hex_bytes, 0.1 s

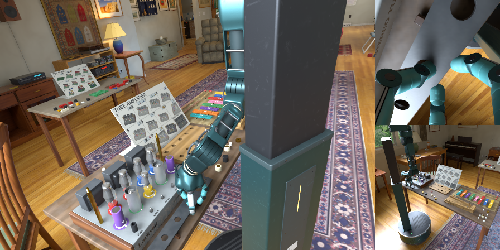R -54 585 561, -3 100 0, 86 2 -51, 25, tips 0 -10 153, 22 13 153, -22 13 153. Base. Camera 627, -6 45 89, 99 12 0

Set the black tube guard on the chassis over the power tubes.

7F67C27128107F6800D6F800800800800800800800800800800800800
